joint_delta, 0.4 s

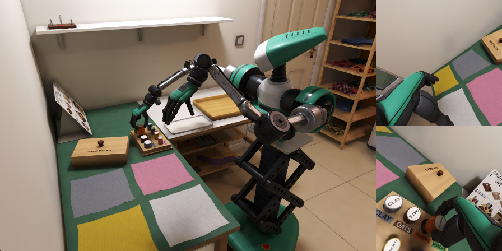R joints -41 108 26 85 95 -31 16, 555 -500 99, 0 0 -100, 100 -9 0, 34, tips 14 22 124, 24 70 125, 6 73 125, -10 43 56, -22 42 51. L joints 97 10 -54 81 48 -107 52, 566 -4 375, 0 1 -100, -100 0 0, 96, tips 15 12 123, 21 -106 124, 4 -106 125, -13 -107 122, -28 -104 102. Torso joints 244. Base. Camera 992 795 815, -45 -76 -47, -86 50 0

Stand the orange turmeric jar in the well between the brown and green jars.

R474507498494500529506486t501517496i499492498m500490497r500500500l501500501 B500500500
